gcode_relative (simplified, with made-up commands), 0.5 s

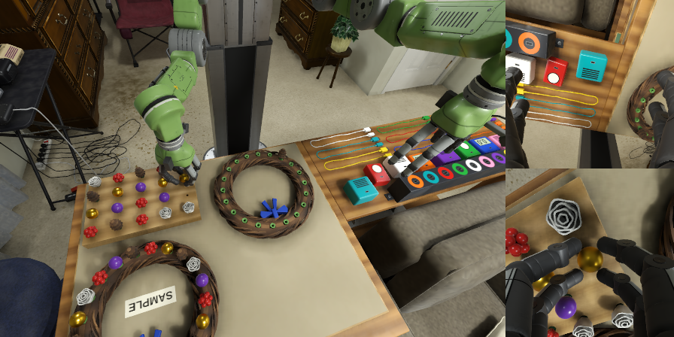R 431 -308 65, 0 0 -100, 42 91 0, 14, tips 18 -15 147, 18 15 147, -18 15 147, -18 -15 147. L 643 227 257, 0 0 -100, 19 -98 0, 126, tips 18 74 147, 18 -74 147, -18 -74 147, -18 74 147. Base. Camera 833 -258 627, -54 22 -81, 30 95 6

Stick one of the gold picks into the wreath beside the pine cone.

T1 G91 G1 X-0.5 Y0.3 Z-3.2 A0.0 B0.0 C0.0 S0.0
T1 M100 (thumb) 0.0 7.3 0.0
T1 M100 (index) 0.0 -8.3 0.1
T1 M100 (middle) 0.0 -6.7 0.1
T1 M100 (ring) 0.0 7.9 0.1
